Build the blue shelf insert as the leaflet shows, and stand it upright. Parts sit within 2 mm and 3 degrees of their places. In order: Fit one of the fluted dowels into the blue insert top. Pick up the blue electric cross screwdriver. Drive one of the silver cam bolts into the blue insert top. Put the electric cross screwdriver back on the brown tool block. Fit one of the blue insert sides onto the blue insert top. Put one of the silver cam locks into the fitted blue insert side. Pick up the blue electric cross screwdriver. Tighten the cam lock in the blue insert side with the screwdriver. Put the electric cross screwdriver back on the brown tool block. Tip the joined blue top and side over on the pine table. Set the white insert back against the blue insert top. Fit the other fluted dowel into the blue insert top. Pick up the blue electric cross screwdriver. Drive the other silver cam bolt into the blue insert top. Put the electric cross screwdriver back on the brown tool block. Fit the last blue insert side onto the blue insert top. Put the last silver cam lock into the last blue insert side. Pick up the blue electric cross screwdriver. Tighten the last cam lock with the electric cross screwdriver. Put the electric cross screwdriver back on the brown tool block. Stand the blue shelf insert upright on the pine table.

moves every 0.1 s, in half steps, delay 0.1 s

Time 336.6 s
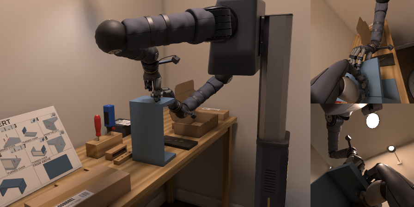C513 R502571581424500435510401489009t516533624i522559625m504557625r488554622l472554609e594557648 L503566564500600500490500400014t515472624i524447627m506440626r490459560l478460554e471500467

Lt500501500i501479497r500501505
Rt495537481m501489495r500493496 Lt500498500i499489497m500499500r500501503
Li500501500r500500502l500500502
Lt501497499i500498501
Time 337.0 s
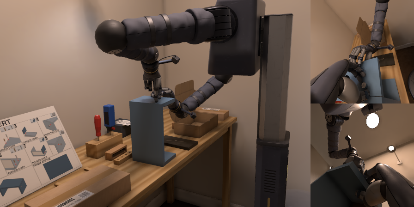C513 R502571581424500435510401489009t516533624i522559625m504557625r488554621l472554609e594557649 L502566564500600500490500400031t515475625i524426624m506433626r490460565l479461558e471500467

L498498501
L498490501
L500482500m500501499r500500499l500500499e498480501
L500478500t500502501i500504501m500500499r500500501l501500500e499480503
